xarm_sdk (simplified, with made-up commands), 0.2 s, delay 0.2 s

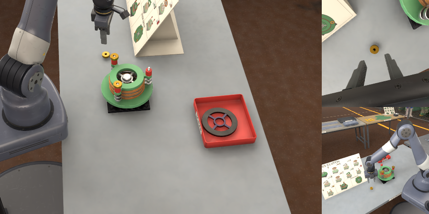R 426 242 911, 1 -1 -100, -57 -82 0, 42. Base. Camera -95 -1137 2277, 31 56 -77, 90 -44 5
arm.set_servo_cartesian([426.0, 241.6, 910.5, 179.8, -0.7, -34.5])
arm.set_gripper_position(323)
base.move(0.0, 0.0, 0.0)

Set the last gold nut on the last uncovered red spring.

arm.set_servo_cartesian([427.1, 245.6, 860.0, 180.0, -0.6, -18.0])
base.move(-0.2, 0.1, 0.0)
